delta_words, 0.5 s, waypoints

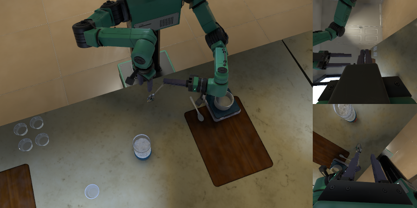R -46 1056 570, 1 100 -1, -75 1 66, 36. L 41 1127 630, -98 8 18, 10 99 11, 2. Camera 1363, 0 91 42, 100 0 0

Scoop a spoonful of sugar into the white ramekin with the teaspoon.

R left 81 up 2 near 29 cw 1 open 3 L left 40 up 5 near 40 tipaway 8 ccw 17 close 2
